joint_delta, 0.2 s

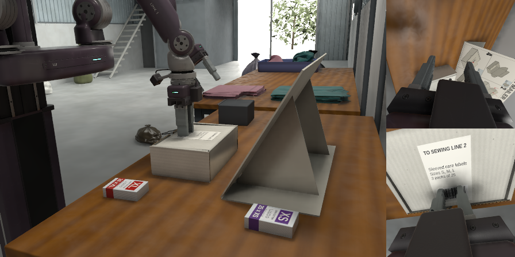R joints -27 46 31 71 -1 31 26, 463 14 85, 1 0 -100, 2 -100 0, 26. L joints 15 16 41 118 -17 -30 93, 435 259 174, 58 1 -82, 82 1 58, 60. Torso joints 787. Base. Camera 833 -776 330, -39 88 -27, 92 39 -4

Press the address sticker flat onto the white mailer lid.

R500506499495498502502501 L499500499500500501501500 B500500500
